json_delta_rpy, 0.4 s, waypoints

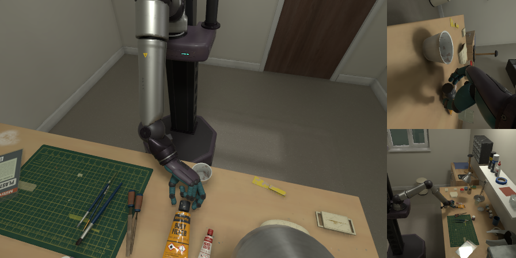R 687 222 38, 64 5 -76, -7 100 1, 47, tips 15 16 124, 23 78 125, 6 78 125, -10 40 66, -21 39 60. Camera 928 297 632, -66 -14 -73, -23 97 1

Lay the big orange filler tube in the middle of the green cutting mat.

{"arm": {"position": {"x": 1.0, "y": 0.4, "z": -5.3}, "grip": 0.47, "thumb": {"thumb_x": 0.1, "thumb_y": 2.4, "thumb_z": 0.0}, "index": {"index_x": 0.0, "index_y": -2.5, "index_z": 0.0}, "middle": {"middle_x": 0.0, "middle_y": -1.9, "middle_z": 0.0}, "little": {"little_x": 0.3, "little_y": 0.0, "little_z": 0.1}}}
